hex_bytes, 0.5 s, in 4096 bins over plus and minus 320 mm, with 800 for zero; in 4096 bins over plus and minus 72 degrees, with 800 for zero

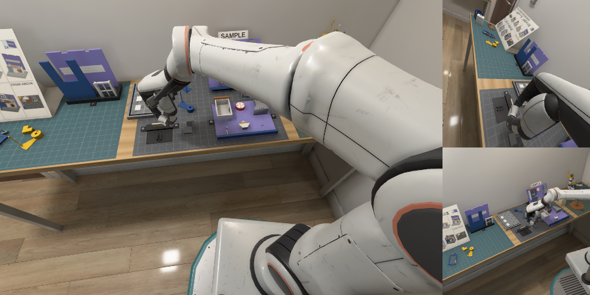R -180 469 429, -2 100 0, -82 -1 58, 10, tips 22 43 177, 22 84 178, 10 63 89, -14 60 80, -31 60 72. Base. Camera 581, 0 83 56, 100 0 0

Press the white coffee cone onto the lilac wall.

5795AE804804800A9CFFF800800800800800800800800800800800800800800800800800800
